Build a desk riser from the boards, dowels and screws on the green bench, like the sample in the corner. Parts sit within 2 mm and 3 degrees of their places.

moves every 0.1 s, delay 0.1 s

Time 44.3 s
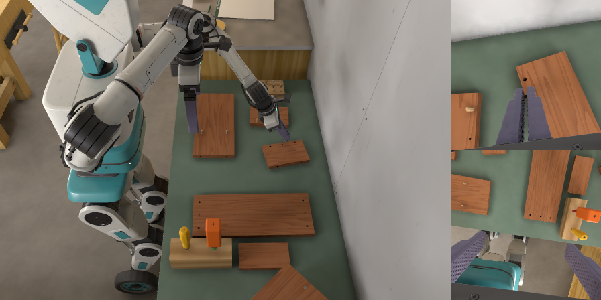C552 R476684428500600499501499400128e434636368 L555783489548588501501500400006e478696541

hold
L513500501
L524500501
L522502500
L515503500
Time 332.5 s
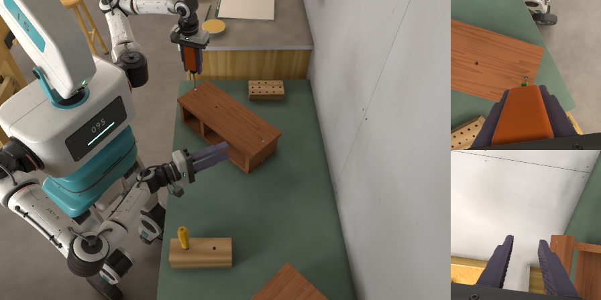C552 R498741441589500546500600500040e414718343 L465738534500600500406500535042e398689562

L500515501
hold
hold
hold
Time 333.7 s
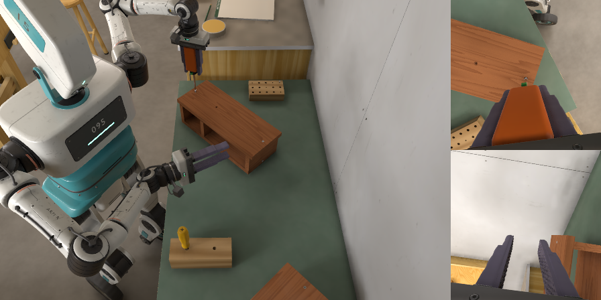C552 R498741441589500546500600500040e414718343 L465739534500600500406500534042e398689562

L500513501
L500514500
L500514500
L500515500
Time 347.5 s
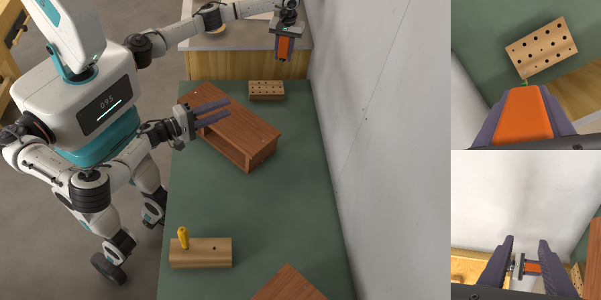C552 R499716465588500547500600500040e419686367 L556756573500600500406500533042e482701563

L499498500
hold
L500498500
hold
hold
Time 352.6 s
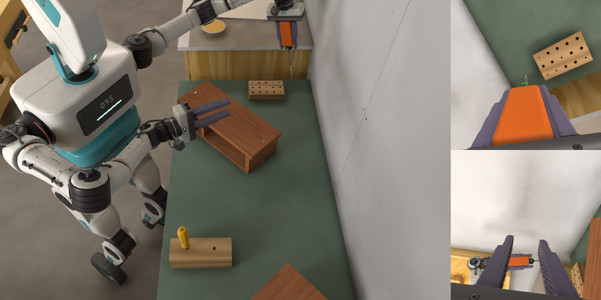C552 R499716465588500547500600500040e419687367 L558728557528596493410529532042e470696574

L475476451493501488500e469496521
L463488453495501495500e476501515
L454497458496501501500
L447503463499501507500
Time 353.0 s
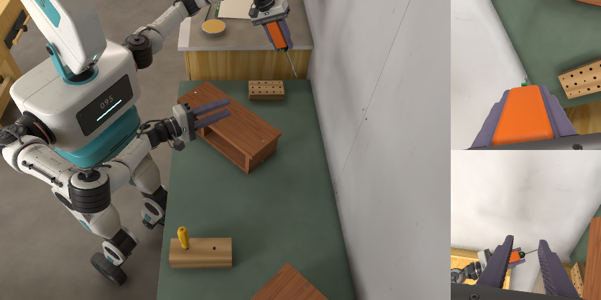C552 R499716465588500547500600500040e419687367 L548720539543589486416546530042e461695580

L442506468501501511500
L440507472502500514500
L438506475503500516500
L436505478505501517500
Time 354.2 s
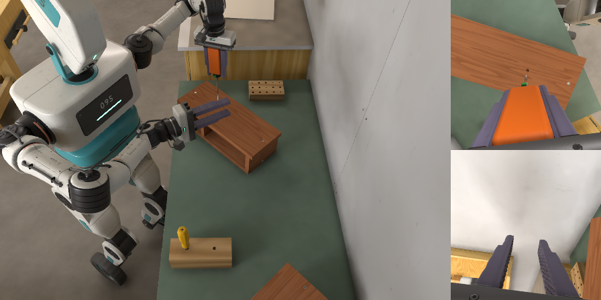C552 R499716465588500547500600500040e419687367 L488727514501600499406501533042e464693578

hold
hold
L500501497
L500503495
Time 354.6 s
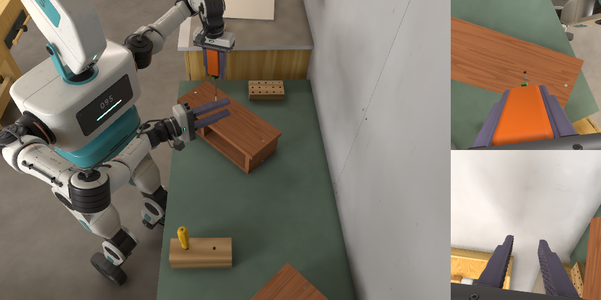C552 R499716465588500547500600500040e419686367 L487728514499600499406500533042e465694578

L500504496
L500503499
L499503500500500499500
L499504500
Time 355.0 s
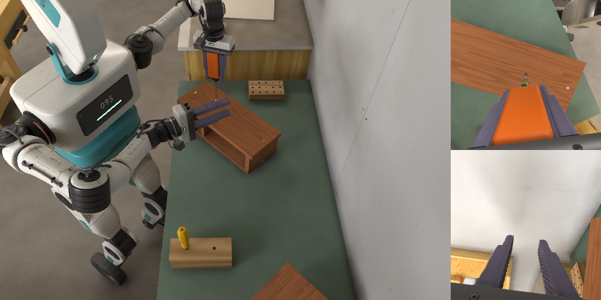C552 R499716465588500547500600500040e419686367 L487730513500600499406500533042e465694577

L500505500
L500505500
L500505500
L500504500
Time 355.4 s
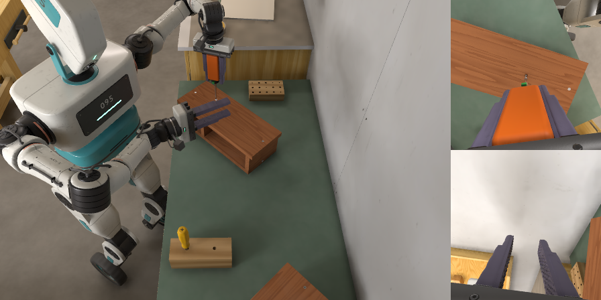C552 R499716465588500547500600500040e419686367 L487732513500600499406500533042e463693579

hold
hold
L500499500
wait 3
L500502500
L500505500
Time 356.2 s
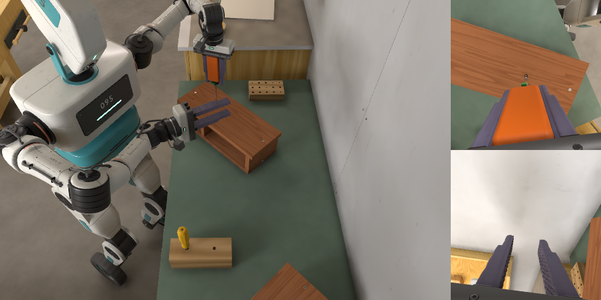C552 R499716465588500547500600500040e419686367 L487733513500600499406500533042e462693579

L500506500
L500505500
L499504500
L499504500
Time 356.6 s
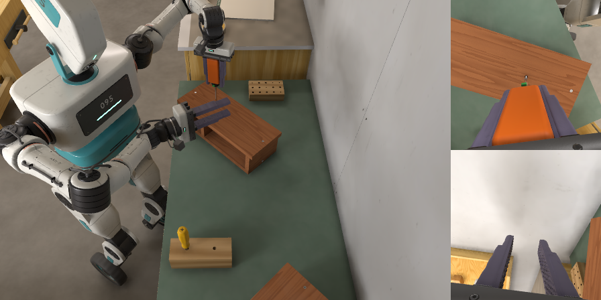C552 R499716465588500547500600500040e419686367 L487736513500600499406500533042e461692580

L499504500
L500503500
L500504500500500501500
hold
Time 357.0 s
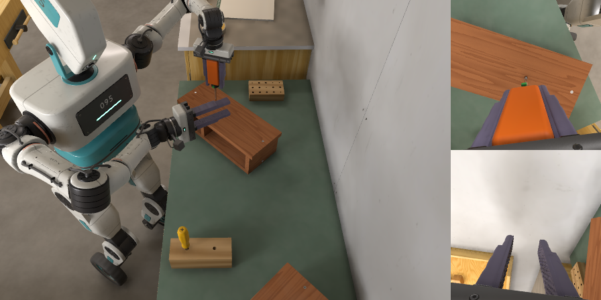C552 R499716465588500547500600500040e419686367 L487737513501600499406501533042e460691580

hold
hold
hold
L499504500
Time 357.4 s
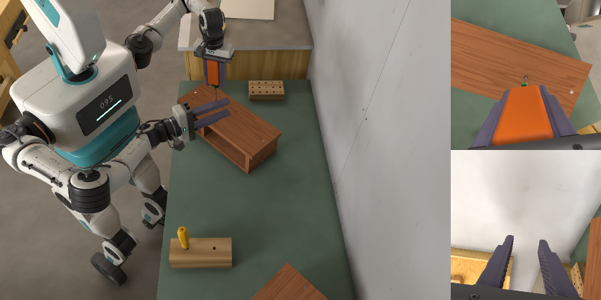C552 R499716465588500547500600500040e419687367 L487737513500600499405500533042e460692580

L499508500
L499512500
L499516500
L500517500
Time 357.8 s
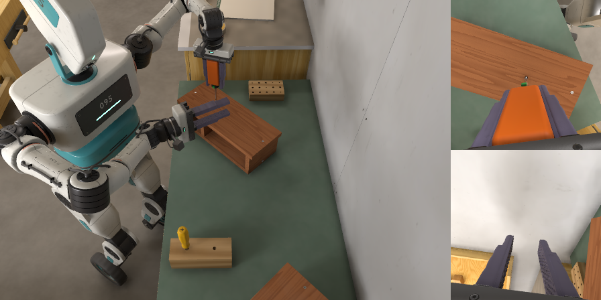C552 R498716465588500547500600500040e419686367 L487737513501600499405501532042e460691580

L500517500
hold
hold
hold
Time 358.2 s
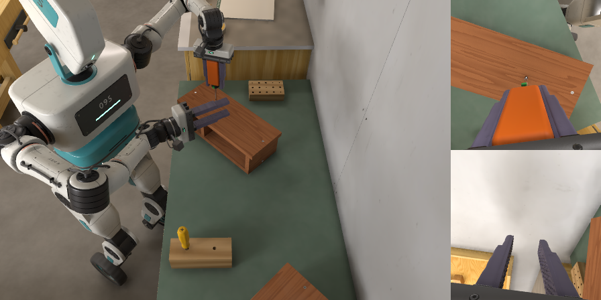C552 R498716465588500547500600500040e419687367 L487738513501600499405501532042e460691580

hold
hold
L499515500
L499515500
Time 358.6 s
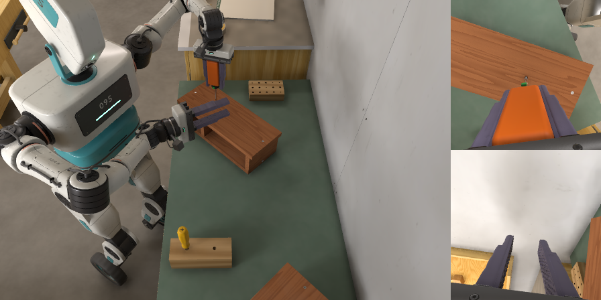C552 R498716465588500547500600500040e419687367 L487738513501600499405501532042e460691580

L499515500
L500516500
hold
hold
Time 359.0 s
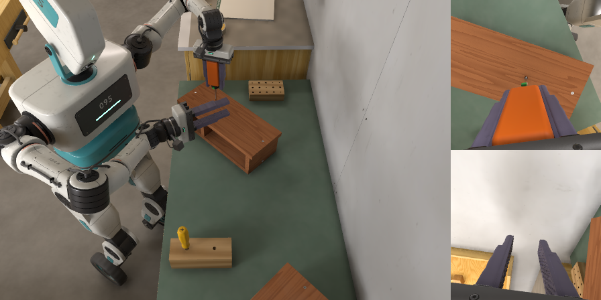C552 R498716465588500547500600500040e419687367 L487739513501600499405501532042e459691581

hold
L499516500
hold
hold
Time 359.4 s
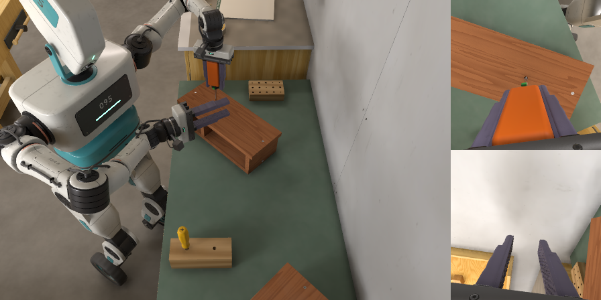C552 R498716465588500547500600500040e419687367 L487739513501600499405501532042e459691581

hold
hold
hold
hold
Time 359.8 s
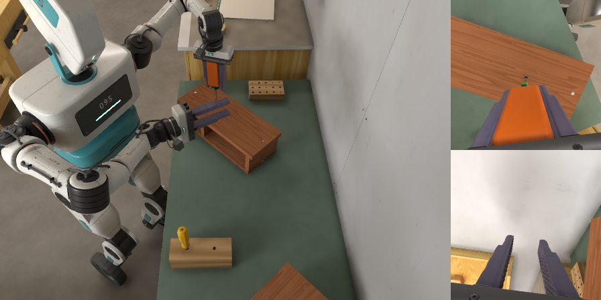C552 R498716465588500547500600500040e419687367 L487739513501600499405501532042e459691581

hold
L500514500
L500515500
L500516500
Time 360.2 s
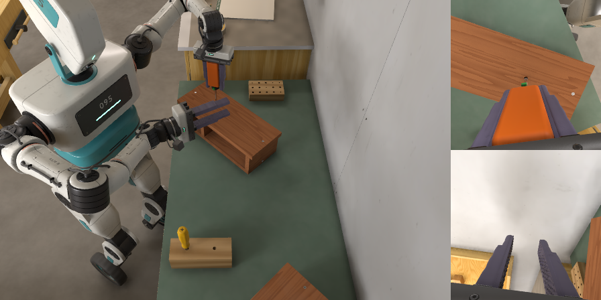C552 R498716465588500547500600500040e419686367 L487740513501600499405501532042e459691581

hold
L499516500
hold
L500516500
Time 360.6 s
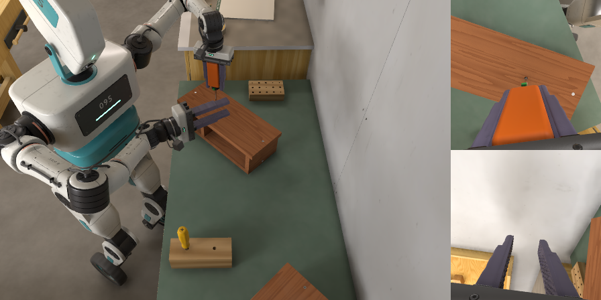C552 R498716465588500547500600500040e419686367 L487740513501600499405501531042e458691581

L500516500
L500516500
hold
L499517500
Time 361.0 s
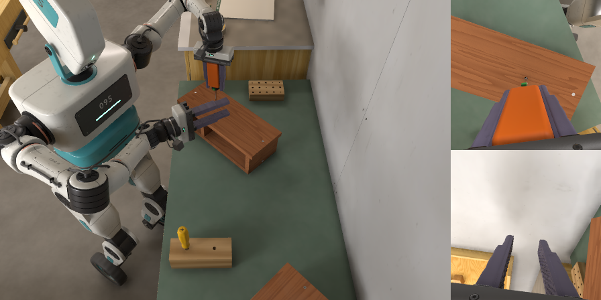C552 R498716465588500547500600500040e419687367 L487740513501600499405501531042e458691581

hold
hold
L500516500
L500516500
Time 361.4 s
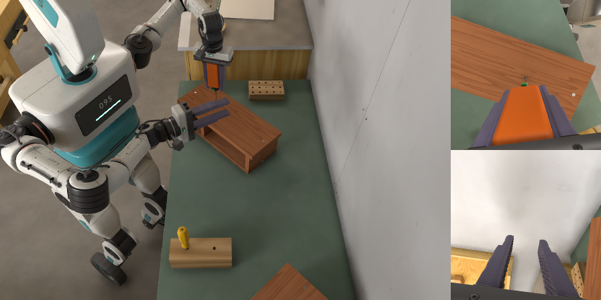C552 R498716465588500547500600500040e419687367 L487741513501600499405501531042e458690581

hold
L500517500
hold
hold
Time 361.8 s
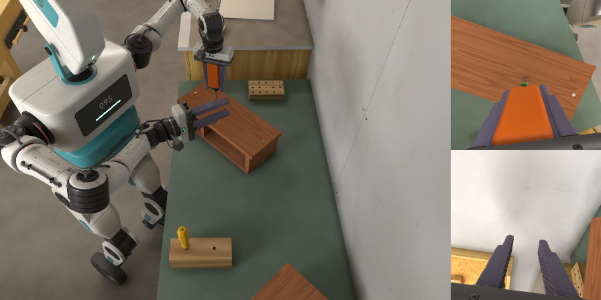C552 R498716465588500547500600500040e419686367 L487741513501600499405501531042e458690581

hold
hold
hold
hold
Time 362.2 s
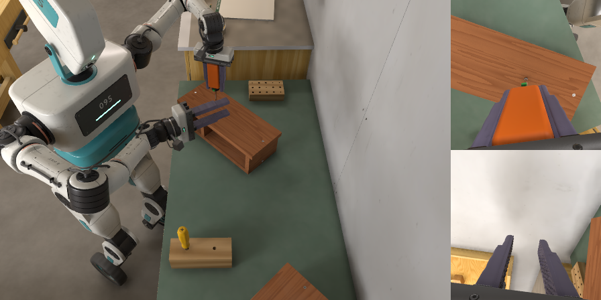C552 R498716465588500547500600500040e419686367 L487741513500600499405501531042e458690581

hold
hold
L499515500
L499516500
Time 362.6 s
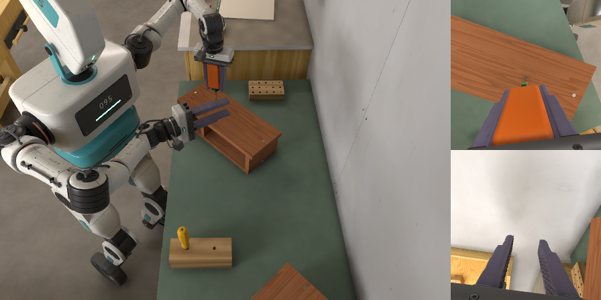C552 R498716465588500547500600500040e419686367 L487742513500600499405501531042e458690581

hold
L500516500
L500516500
hold
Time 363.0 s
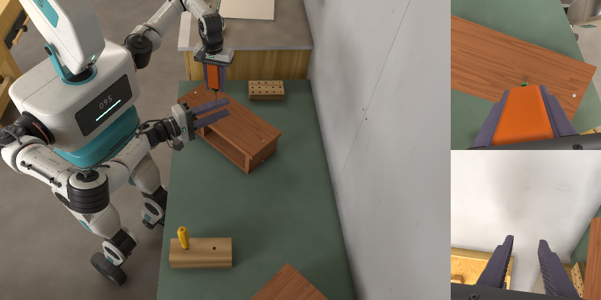C552 R498716465588500547500600500040e419686367 L487742513501600499405501531042e458690581

L499517499
hold
hold
L500516500
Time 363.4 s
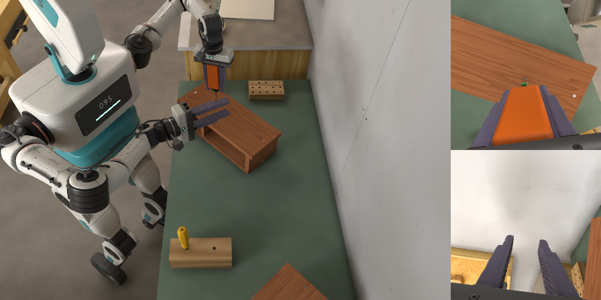C552 R498716465588500547500600500040e419686367 L487742513501600500405501531042e458690581

hold
hold
hold
hold
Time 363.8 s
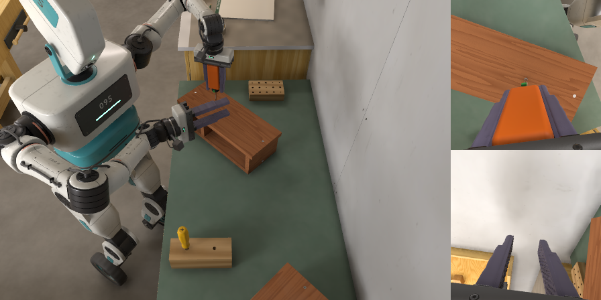C552 R498716465588500547500600500040e419687367 L487743513500600499405501531042e458690581

L499515500
L499516500
hold
L500517500
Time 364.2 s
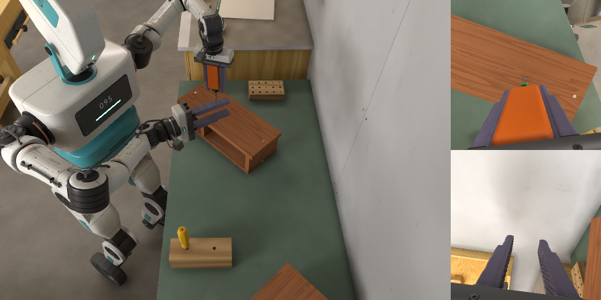C552 R498716465588500547500600500040e419686367 L487743513501600499405501530042e458690581

hold
hold
hold
L500513500
L500509500500502500500
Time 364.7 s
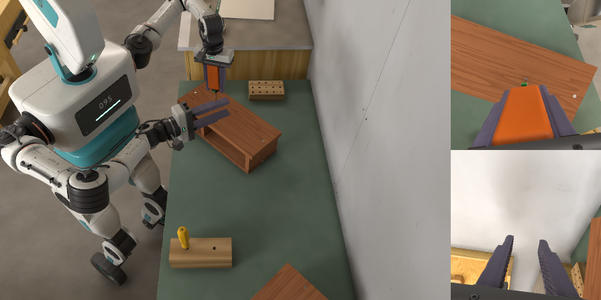C552 R498716465588500547500600500040e419686367 L487743513501600499405501531042e458690581

L500502500500501500500
L500494500
L500487500500500500500
L499483500
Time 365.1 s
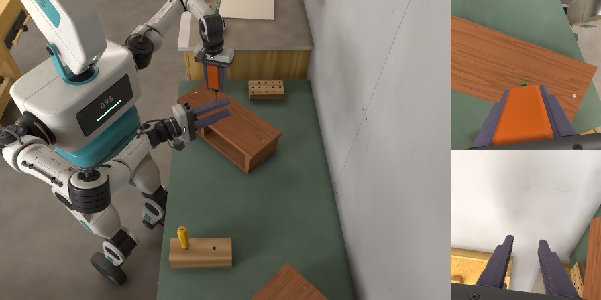C552 R499716465588500547500600500040e419686367 L487742513500600499405500531042e458691581

L500486499
L500491499
L500496500
hold
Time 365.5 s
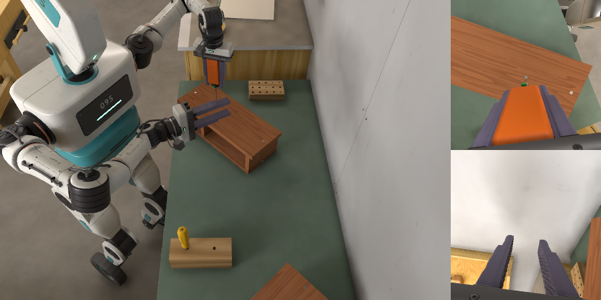C552 R499716465588500547500600500040e419686367 L487736513500600499405501531042e460691580

hold
hold
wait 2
L500501500
hold
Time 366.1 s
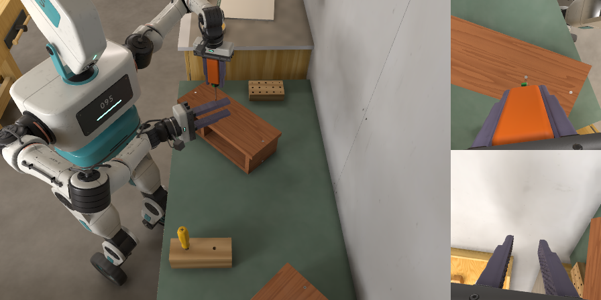C552 R499716465588500547500600500040e419686367 L487736513500600499405501531042e460691580

hold
hold
B499500495
B499500483
B500500466
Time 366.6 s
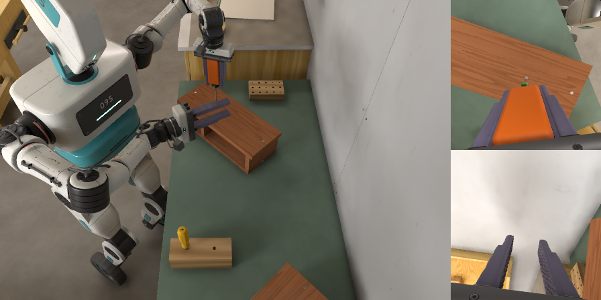C552 R499716464589500546500600499040e418686367 L487736512500600499405501532042e460691580

R500500498 B501500450
L500499498 B500500440
B500500437
R499500500 B500500441
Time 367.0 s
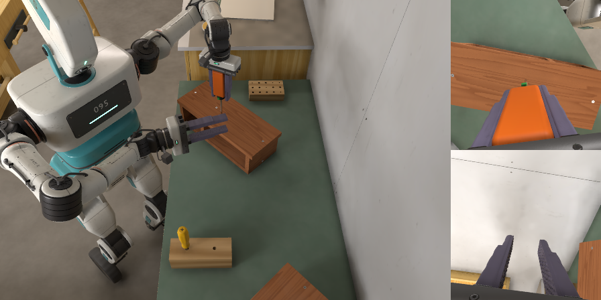C552 R496716445595500531500600500040e404686363 L492736494500600499411500546042e475691567

L500500500 B500500449
B500500462
B500500479
R500500501 L500499501
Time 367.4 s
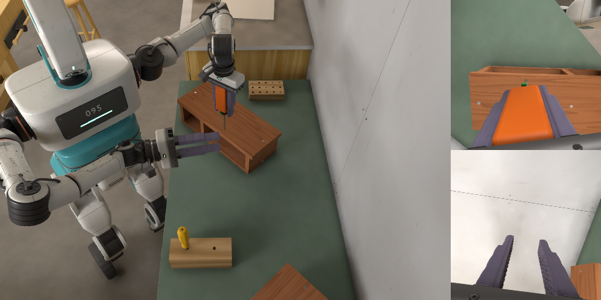C552 R492716428598500517500600500040e386686360 L495737477500600499419500558042e490691551

R501500502 L500499502
hold
hold
hold
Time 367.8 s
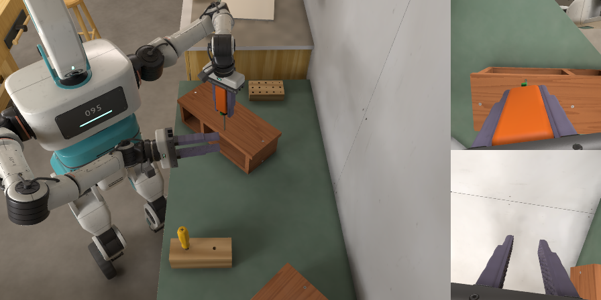C552 R492716429599500517500600500040e386686360 L495736478500600499419501559042e490691550

R498490497
R495478493
R493463487
R491450483 L500499499
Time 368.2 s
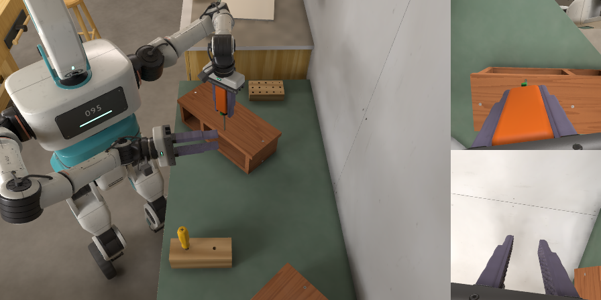C552 R490710426599500517500600500040e383683359 L495737478500600499419501559042e490691550

R490444480 L501500492500499500500
R489443480 L502501482500497500500
R483446482 L504503465500494500500
R474450486 L504505450500492500500
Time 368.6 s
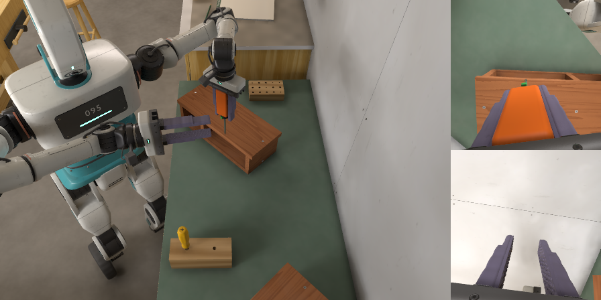C552 R486685418599500517500600500040e368665358 L496737472500600499417501556042e495694546

R470457489 L502506441500491500500e536528430
R472466492 L499506438500490500500e525509433
R481479496 L494506438500490499500e517494439
R491490498 L491507438499489499500e511485445
